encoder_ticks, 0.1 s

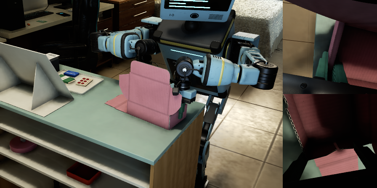R joints 129 24 -81 104 87 -98 -6, 514 -71 64, 15 -1 -99, 98 -9 15, 98. L joints 131 32 -88 99 91 -92 60, 551 135 38, 8 0 -100, -11 -99 -1, 9. Torso joints 258. Base. Camera 1686 597 726, -78 -44 -44, -50 86 3
3520,2323,1124,3228,3037,930,1984,98,3539,2415,1045,3170,3078,1000,2735,9,258,0,0,2048

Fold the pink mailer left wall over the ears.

3514,2322,1122,3221,3043,930,1978,97,3539,2414,1041,3168,3073,997,2738,0,258,0,0,2048
